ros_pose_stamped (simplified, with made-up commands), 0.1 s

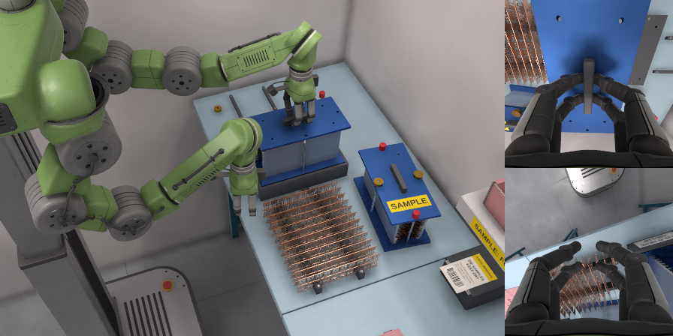R 395 -159 151, 0 -1 -100, 31 95 -1, 21, tips 18 -18 147, 18 18 146, -18 18 146, -18 -18 147. L 613 19 225, -1 -1 -100, 1 100 -1, 7, tips 19 11 145, 18 -12 146, -18 -12 146, -18 11 146. Base. Camera 163 -972 1278, 20 62 -76, 94 -33 -3
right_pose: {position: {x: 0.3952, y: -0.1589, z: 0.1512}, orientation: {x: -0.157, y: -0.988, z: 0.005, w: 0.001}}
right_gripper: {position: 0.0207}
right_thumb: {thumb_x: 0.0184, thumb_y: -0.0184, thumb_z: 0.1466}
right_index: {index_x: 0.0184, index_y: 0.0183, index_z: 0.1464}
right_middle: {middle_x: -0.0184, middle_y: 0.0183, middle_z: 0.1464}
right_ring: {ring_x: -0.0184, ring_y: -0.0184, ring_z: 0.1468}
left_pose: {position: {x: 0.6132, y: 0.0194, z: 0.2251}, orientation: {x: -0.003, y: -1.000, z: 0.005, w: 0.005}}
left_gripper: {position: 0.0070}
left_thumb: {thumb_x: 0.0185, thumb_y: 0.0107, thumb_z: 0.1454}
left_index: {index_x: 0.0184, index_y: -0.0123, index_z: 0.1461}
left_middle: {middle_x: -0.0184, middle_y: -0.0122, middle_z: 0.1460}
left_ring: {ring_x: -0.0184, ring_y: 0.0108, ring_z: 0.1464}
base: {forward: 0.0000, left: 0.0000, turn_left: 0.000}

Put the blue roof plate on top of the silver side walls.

right_pose: {position: {x: 0.3947, y: -0.1590, z: 0.1513}, orientation: {x: -0.157, y: -0.988, z: 0.005, w: 0.001}}
right_gripper: {position: 0.0213}
right_thumb: {thumb_x: 0.0184, thumb_y: -0.0191, thumb_z: 0.1464}
right_index: {index_x: 0.0184, index_y: 0.0187, index_z: 0.1470}
right_middle: {middle_x: -0.0184, middle_y: 0.0187, middle_z: 0.1470}
right_ring: {ring_x: -0.0184, ring_y: -0.0188, ring_z: 0.1470}
left_pose: {position: {x: 0.6122, y: 0.0195, z: 0.2274}, orientation: {x: -0.003, y: -1.000, z: 0.005, w: 0.005}}
left_gripper: {position: 0.0000}
left_thumb: {thumb_x: 0.0185, thumb_y: -0.0183, thumb_z: 0.1274}
left_index: {index_x: 0.0184, index_y: 0.0312, index_z: 0.1153}
left_middle: {middle_x: -0.0184, middle_y: 0.0303, middle_z: 0.1153}
left_ring: {ring_x: -0.0184, ring_y: -0.0329, ring_z: 0.1137}
base: {forward: 0.0001, left: 0.0000, turn_left: 0.000}
